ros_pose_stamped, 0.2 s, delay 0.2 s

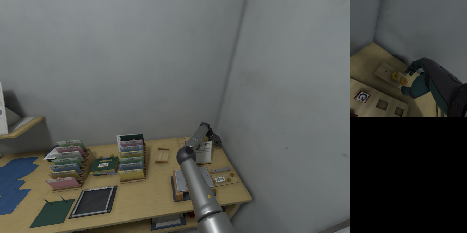R 721 -231 44, 0 0 -100, 6 -100 0, 39, tips 15 20 125, 23 74 125, 7 74 125, -10 40 67, -22 39 60. Base. Camera 33 147 785, 84 -6 -54, -7 -100 0
pose: {position: {x: 0.7214, y: -0.2315, z: 0.0442}, orientation: {x: 1.000, y: 0.030, z: -0.001, w: 0.001}}
gripper: {position: 0.0389}
thumb: {thumb_x: 0.0150, thumb_y: 0.0201, thumb_z: 0.1246}
index: {index_x: 0.0234, index_y: 0.0740, index_z: 0.1253}
middle: {middle_x: 0.0068, middle_y: 0.0739, middle_z: 0.1253}
ring: {ring_x: -0.0099, ring_y: 0.0401, ring_z: 0.0666}
little: {little_x: -0.0215, little_y: 0.0394, little_z: 0.0597}
base: {forward: 0.0000, left: 0.0000, turn_left: 0.000}

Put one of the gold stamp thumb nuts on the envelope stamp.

pose: {position: {x: 0.7190, y: -0.2309, z: 0.0377}, orientation: {x: 1.000, y: 0.030, z: -0.001, w: 0.000}}
thumb: {thumb_x: 0.0150, thumb_y: 0.0200, thumb_z: 0.1242}
index: {index_x: 0.0234, index_y: 0.0741, index_z: 0.1253}
middle: {middle_x: 0.0069, middle_y: 0.0741, middle_z: 0.1253}
ring: {ring_x: -0.0100, ring_y: 0.0402, ring_z: 0.0668}
little: {little_x: -0.0213, little_y: 0.0395, little_z: 0.0597}
base: {forward: -0.0001, left: 0.0000, turn_left: 0.000}
